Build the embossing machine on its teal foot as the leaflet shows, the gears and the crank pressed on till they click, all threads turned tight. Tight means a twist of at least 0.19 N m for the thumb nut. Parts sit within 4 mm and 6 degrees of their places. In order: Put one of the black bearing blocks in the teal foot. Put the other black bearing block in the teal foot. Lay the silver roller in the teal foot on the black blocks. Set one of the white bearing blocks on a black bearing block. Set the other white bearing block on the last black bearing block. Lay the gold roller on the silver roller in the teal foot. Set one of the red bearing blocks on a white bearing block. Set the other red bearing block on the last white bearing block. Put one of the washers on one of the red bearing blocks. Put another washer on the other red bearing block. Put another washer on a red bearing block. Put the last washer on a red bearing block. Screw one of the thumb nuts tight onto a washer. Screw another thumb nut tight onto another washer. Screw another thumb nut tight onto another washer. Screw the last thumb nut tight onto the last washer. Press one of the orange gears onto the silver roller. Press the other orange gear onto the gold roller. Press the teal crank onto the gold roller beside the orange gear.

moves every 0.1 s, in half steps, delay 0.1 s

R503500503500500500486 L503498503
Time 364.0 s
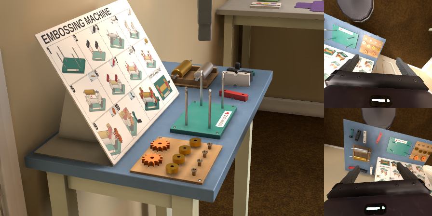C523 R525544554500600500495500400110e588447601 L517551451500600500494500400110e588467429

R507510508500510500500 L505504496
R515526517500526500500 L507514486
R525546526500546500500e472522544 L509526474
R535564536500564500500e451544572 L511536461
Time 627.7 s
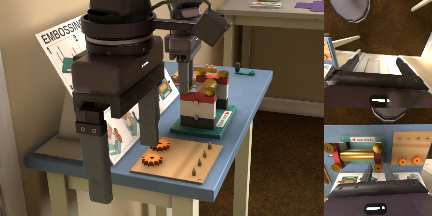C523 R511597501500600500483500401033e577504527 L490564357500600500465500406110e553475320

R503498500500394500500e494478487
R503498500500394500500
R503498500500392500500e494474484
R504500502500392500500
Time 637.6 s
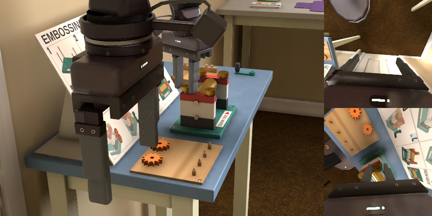C523 R511597501500600500423500564033e576494523 L490564357500600500465500406110e553475320

R501498502500398500500e496508498
R503498500500424500500
R503500500500452500500
R504500502500476500500
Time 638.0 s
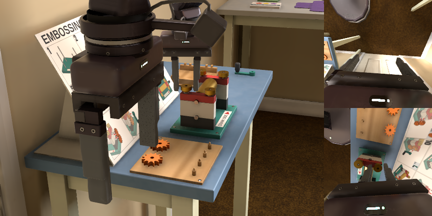C523 R511597501500600500400500503033e576495523 L490564357500600500465500406110e553475320

hold
hold
R503498500500502500484
hold
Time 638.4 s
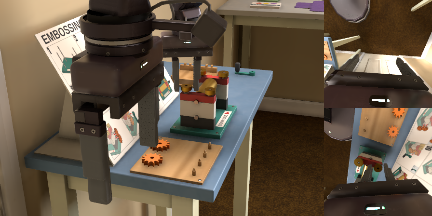C523 R512597501500600500400500496033e576494523 L490564357500600500465500406110e553475320

hold
hold
hold
hold
R501498502500508500492
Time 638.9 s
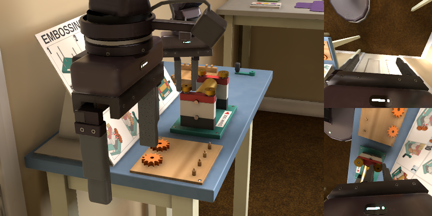C523 R511597501500600500400500497023e576494523 L490564357500600500465500406110e553475320

R501498502500546500500
R501500502500586500500
R501498502500602500500
R501498502498606501500
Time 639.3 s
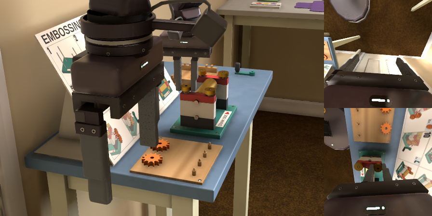C523 R511597501500600500405500530023e576497524 L490564357500600500465500406110e553475320

R501498502498608501500
R501498502500608500500
R501500502500608500500e496522501
R501500502500606500500e495508497
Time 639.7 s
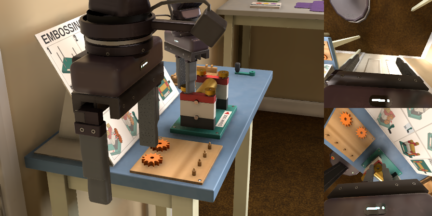C523 R511597501500600500457500590023e577503526 L490564357500600500465500406110e553475320

R501500502500606500500e495498494
R501498502501608502500e497500497
R501498502501608502500e496502495
R501500502500608500500e496502495
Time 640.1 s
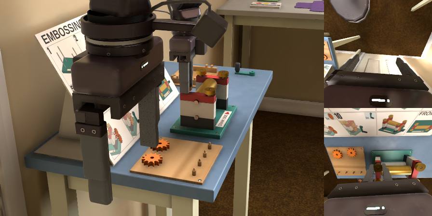C523 R511597501500600500537500593023e577504527 L490564357500600500465500406110e553474320

R501500502500606500500e495500494
R503500503500606500500e496500495
R501500502500608500500e496500495
R501498502500608500500e496502495
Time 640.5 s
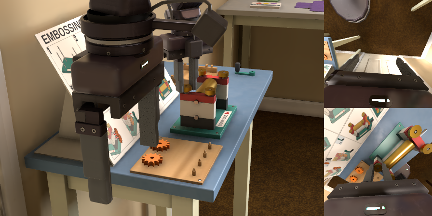C523 R511597501500600500593500536023e577504526 L490564357500600500465500406110e553475320

R503498500500606500500e495498494
R503500500500606500500e497500497
R503500500500608500500e495498494
R501500502500608500500
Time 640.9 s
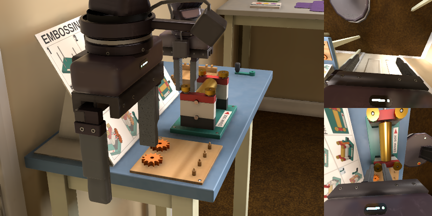C523 R511597501500600500590500456023e577503527 L490564357500600500465500406110e553475320

R501500502500606500500e497502497
R501498502500608500500
R501498502500608500500e496500495
R501500502500608500500
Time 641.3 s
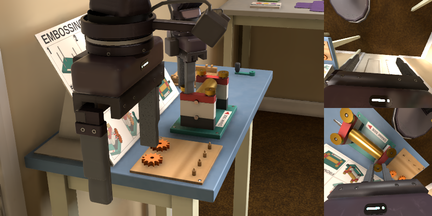C523 R511597501500600500529500404023e577504527 L490564357500600500465500406110e553475320

R501500502500606500500e497514500
R501500502500602500500
R501500502500578500500e499504498
R501498502500548500500
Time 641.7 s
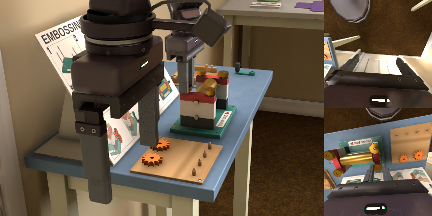C523 R511597501500600500451500413023e577506527 L490564357500600500465500406110e553475320

R501498502500522500500e496496495
R501498502500508500500
hold
hold
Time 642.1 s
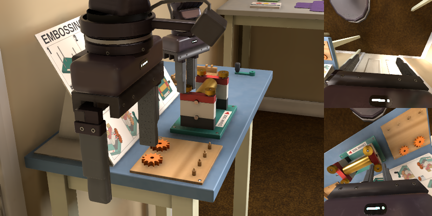C523 R511597501500600500432500426023e577505527 L490564357500600500465500406110e553474320

R501498502500498500510
hold
hold
hold
hold
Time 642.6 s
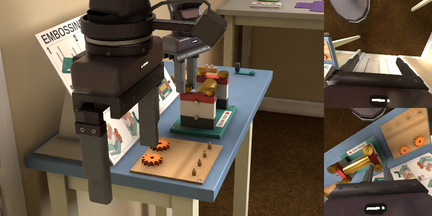C523 R511597501500600500432500426033e577505527 L490564357500600500465500406110e553475320

R506500500
R506500500500492500500
R504500502500454500500
R504498502500414500500e492482488
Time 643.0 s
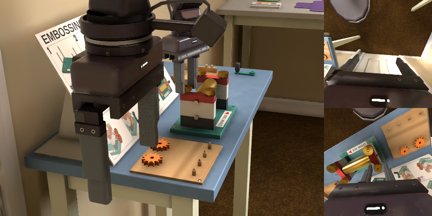C523 R511597501500600500438500422033e577505527 L490564357500600500465500406110e553475320

R503498500500396500500
R503498500500392500500e494478487
R503498500500392500500
R501498502500392500500e494474484
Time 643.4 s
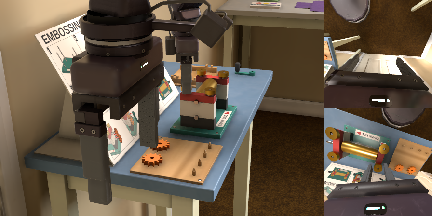C523 R511597501500600500512500401033e577501525 L490564357500600500465500406110e553475320

R503500500500392500500
R503498500500392500500e495486488
R504498502500394500500e498494494
R503498503500394500500e497502497
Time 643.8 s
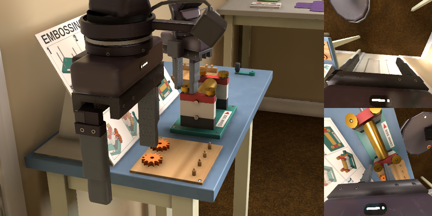C523 R511597501500600500581500442033e576496523 L490564357500600500465500406110e553475320

R503500503500392500500e496506498
R503500500500392500500
R503500500500394500500e496502495
R503498500500394500500e497504497
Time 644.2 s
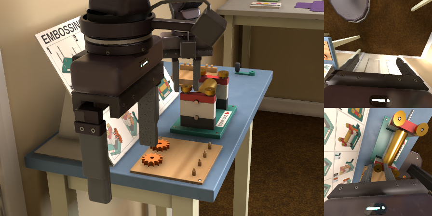C523 R511597501500600500598500520033e576495523 L490564357500600500465500406110e553474320

R504498502500392500500e499502498
R501498502500392500500e496506498
R501498502500392500500e496506498
R503500500500392500500e497502497
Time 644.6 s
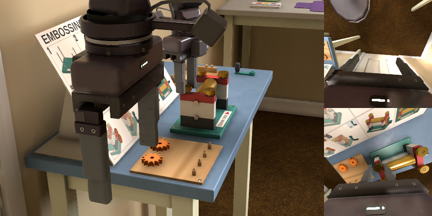C523 R511597501500600500552500585033e576495523 L490564357500600500465500406110e553474320

R504500502500394500500e499504498
R503498500500394500500
R503498500500392500500e496506498
R503498500500392500500
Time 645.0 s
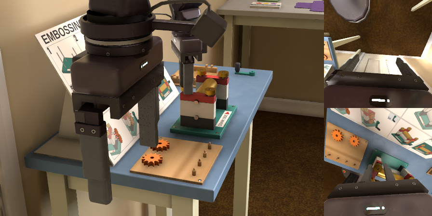C523 R511597501500600501473499596033e576495523 L490564357500600500465500406110e553475320

R503500503499392498500e497502497
R501498502500392500500e496508498
R503498500498392501500
R504500502500398500500e497502497
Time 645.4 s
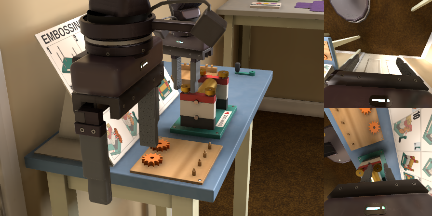C523 R511597501500600500411500545033e576496523 L490564357500600500465500406110e553475320

R504500502500424500500
R503498500500452500500
R503498500500476500500
hold
